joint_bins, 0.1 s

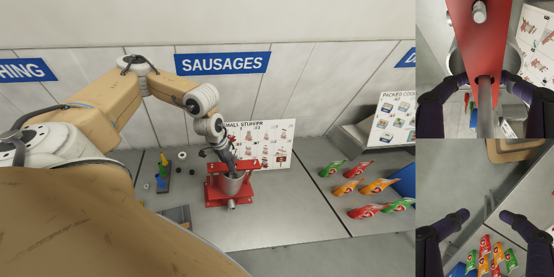R joints 142 46 -122 132 -72 30 90, 292 -301 401, 0 0 -100, 17 99 0, 40, tips 0 -29 146, 0 28 146. L joints 93 44 -101 126 -61 -18 33, 378 178 266, 29 -29 -91, 70 71 0, 35, tips 0 26 145, 0 -26 146. Torso joints 658. Base. Head 40 45. Camera 78 53 730, 54 46 -71, 65 -76 0

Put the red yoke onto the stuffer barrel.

128 128 128 128 128 128 128 81 128 128 128 128 128 128 126 128 128 127 129 127 127 41 128 128 128 128 128 128 128 128 128 128 128 128
